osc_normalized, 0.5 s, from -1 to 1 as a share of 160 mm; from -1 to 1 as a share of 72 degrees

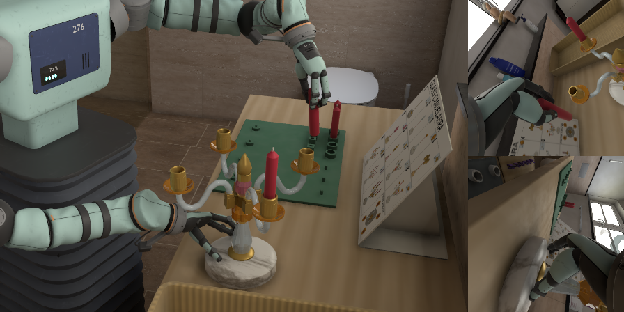R 469 36 37, 80 14 -59, -12 99 8, 79, tips 3 -6 103, 13 87 105, 3 84 106. L 563 197 336, 9 10 -99, -88 47 -3, 12, tips 13 -27 104, 21 -50 106, 5 -53 105. Base. Camera 1036 -834 818, -47 74 -48, 84 55 2

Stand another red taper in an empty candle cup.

[-0.001, -0.004, 0.001, 0.000, 0.000, 0.000, -0.85, 0.000, 0.000, 0.000, 0.000, 0.000, 0.000, 0.000, 0.000, 0.000, 0.100, -0.354, 0.072, 0.011, -0.010, -0.081, 1.00, 0.000, 0.000, 0.000, 0.000, 0.000, 0.000, 0.000, 0.000, 0.000, 0.000, 0.000, 0.000]
